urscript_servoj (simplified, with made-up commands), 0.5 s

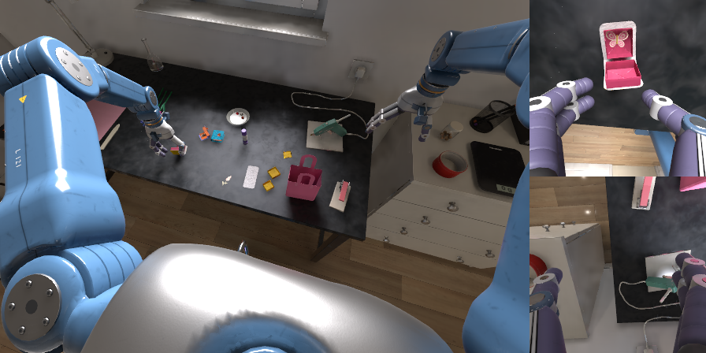R joints 126 0 67 0 -59 -90, 659 -225 995, 0 0 -100, 0 100 0, 126, tips 0 -75 146, 12 74 147, -12 74 147. L joints 111 40 69 -18 -45 75, 513 504 801, -10 -8 -99, 15 -99 6, 56, tips 0 37 145, 12 -36 147, -12 -36 147. Torso joints 747. Camera 143 19 1492, 47 14 -87, 28 -96 -1
right: servoj([2.2049, -0.0005, 1.1646, 0.0001, -1.0257, -1.5704])
right: rq_move(0)
right: set_thumb([0.000, -0.075, 0.146])
right: set_index([0.012, 0.074, 0.147])
right: set_middle([-0.012, 0.074, 0.147])
left: servoj([1.9416, 0.6967, 1.2078, -0.3132, -0.7898, 1.3036])
left: rq_move(142)
left: set_thumb([0.000, 0.037, 0.145])
left: set_index([0.012, -0.036, 0.147])
left: set_middle([-0.012, -0.036, 0.147])
set_torso([0.747])

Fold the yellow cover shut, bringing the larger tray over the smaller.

right: servoj([2.2028, 0.0003, 1.1615, 0.0001, -1.0263, -1.5711])
left: servoj([2.0688, 0.8225, 1.3794, -0.6331, -0.6158, 1.6076])
left: rq_move(141)
